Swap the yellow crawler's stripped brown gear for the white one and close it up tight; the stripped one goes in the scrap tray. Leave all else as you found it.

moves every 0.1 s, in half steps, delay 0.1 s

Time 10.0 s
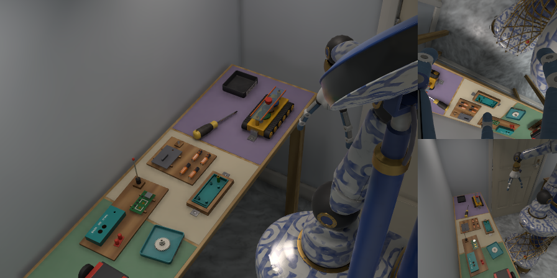C545 R567761518500600500445500416142t500418647i571541647m429541647e578673442

hold
R500498500t500506500i495497500m505497500
R500494500t500512500i490494500m510494500
R500492500t500511500i490494500m510494500
Rt500509499i491495499m509495499
Rt500506500i491495500m509495500
Rt500505500i490495500m510495500
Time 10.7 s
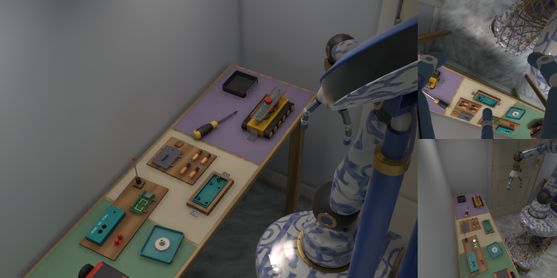C545 R567760518500600501445500416121t500431647i559534647m441534647e579673441

Rt500506500i490494500m510494500
Rt500507500i490494500m510494500
Rt500508500i490494500m510494500 B502495500
Rt500508500i490494500m510494500 B507485500
Rt500508500i490494500m510494500 B512473500
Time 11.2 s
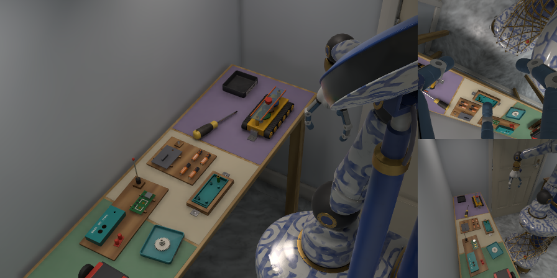C545 R567760518500600501445500416092t500441647i544526647m456526647e579673442

Rt500508500i490494500m510494500 B517463500
Rt500508500i489494500m511494500 B521454499
Rt500511500i489494500m511494500 B524446499
Rt500512500i494496500m506496500 B526442500
Rt500512500i495497500m505497500 B527440500
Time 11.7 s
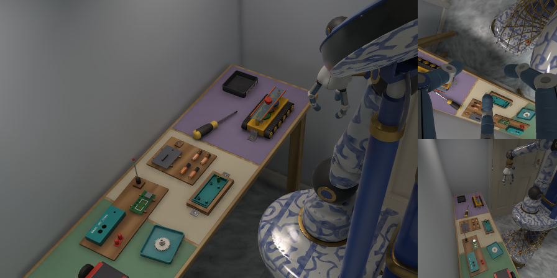C545 R570760540500600501445500416059t500455647i529517647m471517647e582673464

Rt500512500i497498500m503498500 B528439499
Rt500504499i494497498m506497498 B527441499
Rt500517494i477487489m523487489 B525446500
Rt500504500i499500500m501500500 B521453500
Rt500511497i490494495m510494495 B517462500
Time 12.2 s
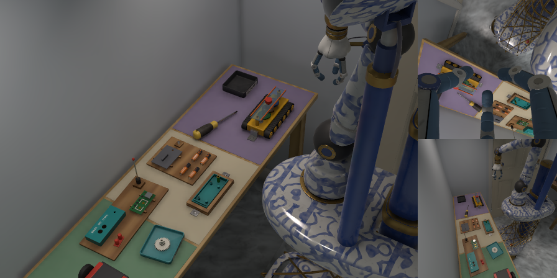C545 R576760574500600500445500417031t500471645i518510644m482510644e587673497

Rt500496503i511506505m489506505 B512472500
B507484500
hold
hold
hold
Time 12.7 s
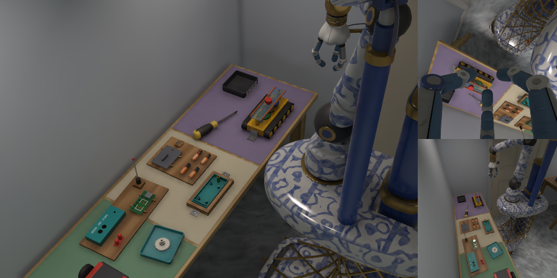C545 R578760588500600500445500417035t500474647i522512646m478512646e589673511

hold
hold
hold
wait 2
R498500501500504500500
R496500502500512500500
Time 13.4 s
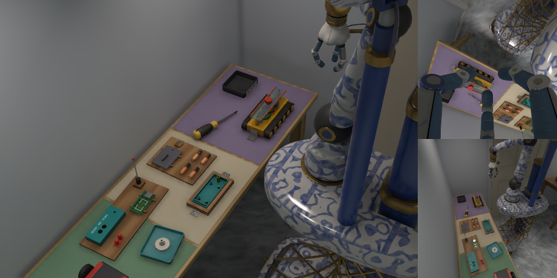C545 R578760587500600500445500417037t500473647i523513647m477513647e589673510

R494500505500518500500
R492500506502524499500
R490500507502530499500
R488502508502536499500e490498507
R486502511502542499500e489498510
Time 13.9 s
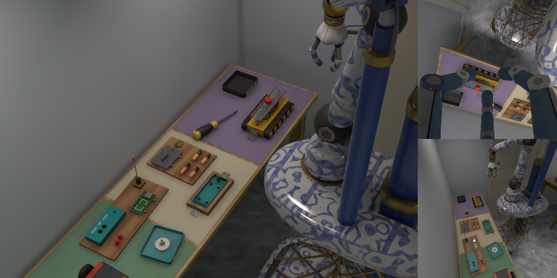C545 R576760588500600501431501427037t500473647i523513647m477513647e586672511

R484502512502548499500
R481502511503556501500
R479504512503560501500
R478506515504566500500
R477508516504570500500
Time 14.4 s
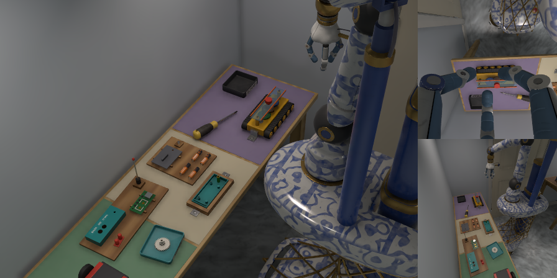C545 R572761592501600502406502465037t500473647i523513647m477513647e581671514

R475508517503574501500
R473510518504578503500
R473512518504584503500
R472514516505586502500
R470516517505588502500
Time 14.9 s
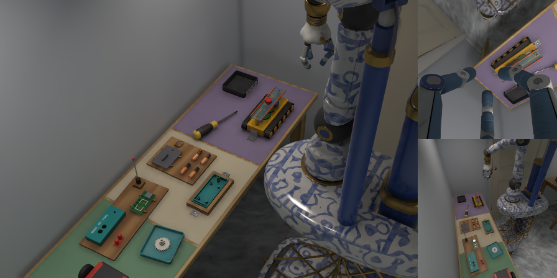C545 R565763596503600504406501533037t500473647i523513647m477513647e573671519

R468520518504592505500
R468520520504596505500
R468522518504598505500
R468524516504598505500
R468528516505598506500
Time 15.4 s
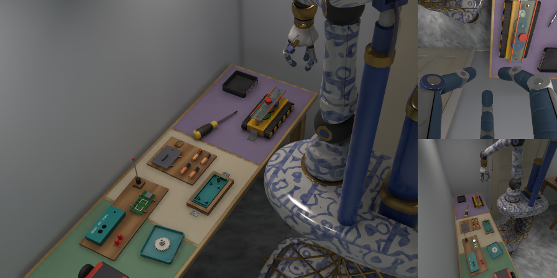C545 R557768601504600505461497592037t500473647i523513647m477513647e565671525

R468530516505598506500
R469530515505600506500
R469530515503598505500e474508528
R471532514503598505500e475510530
R472534511503596505500e476510527
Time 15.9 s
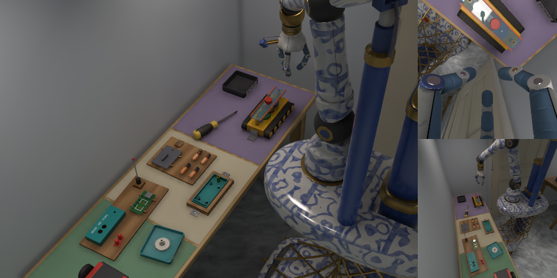C545 R549776605504600505547494588037t500473647i523513647m477513647e556673532

R471536510503594505500e475512526
R473536509503592505500e476512525
R476536510503590505500e476512525
R477534507502586504500e478512524
R478534504500584504500e481512525
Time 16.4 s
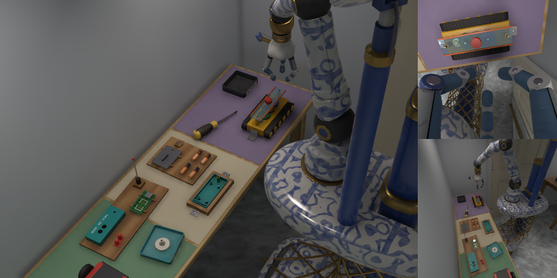C545 R541785608503600504597496523037t500473647i523513647m477513647e549676539

R479532503500580504500e482514522
R482530504500574504500e484512521
R481530502501570502500e485512520
R484530503501564502500e487512520
R487526502499558503500e488512517
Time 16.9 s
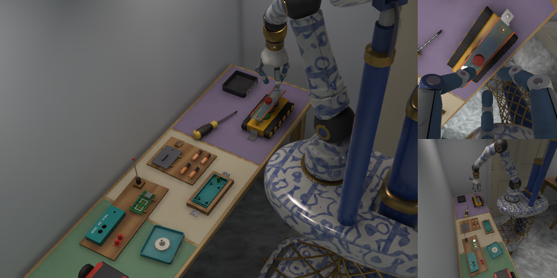C545 R536794609502600502589499455037t500473647i523513647m477513647e545680546

R489524501499554503500e490512516
R488520499499548503500e491510513
R488518499498542501500e492508511
R491516500500534500500e494508510
R494514501500528500500e495506509
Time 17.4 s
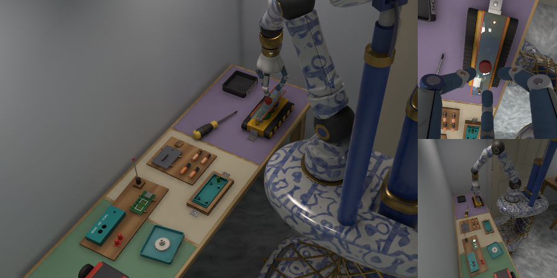C545 R533800609500600500559500419037t500473647i523513647m477513647e542683550

R496510500500522500500
R498506501500514500500
R498502501500508500500
hold
hold
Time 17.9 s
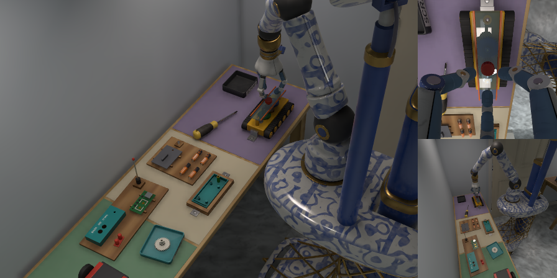C545 R532802609500600500544500410037t500473647i523513647m477513647e540684551

R502508499500504500500
R502518499500510500500
R502530499500512500500
R501538497500512500500
R501534497501508502500e483516515
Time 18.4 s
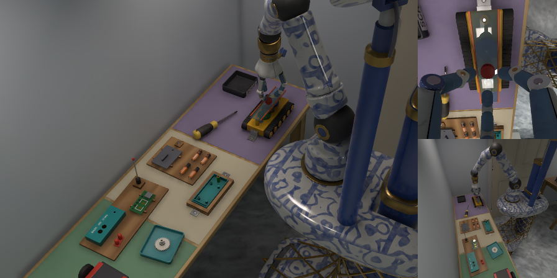C545 R532806609500600500539500408037t500473647i523513647m477513647e539685553

R502524499e483514511
R500512500e489508505
Re496504502
hold
hold
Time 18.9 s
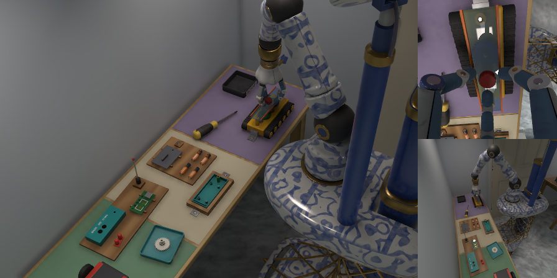C545 R532812609500600500535500406037t500473647i523513647m477513647e536688555

Rt500503500i497499500m503499500
Rt500505500i495497500m505497500
Rt500505500
Rt500505500i495497500m505497500
Rt500505500i495497500m505497500
Rt500505500i495497500m505497500
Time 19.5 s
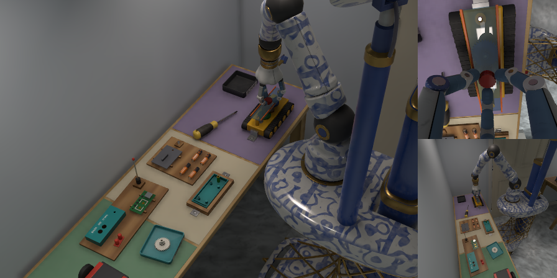C545 R532811609500600500536500407025t500479647i518510647m483510647e536688555

Rt500501500i500500499m505497500
Rt500506497i492495496m507496496
Rt500515493i481489489m517490489
Rt500518491i477487486m521488486
Rm520489487
R500500500500496500500i479487487
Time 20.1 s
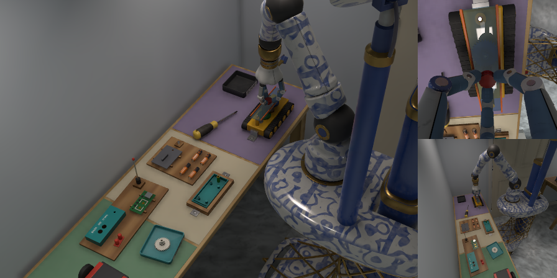C545 R532812609500600500535500407019t500482647i516510647m486508646e536688555

R500498500500492500500
R500498500500486500500
R500498500500484500500
R500498500500482500500
R500498500500480500500
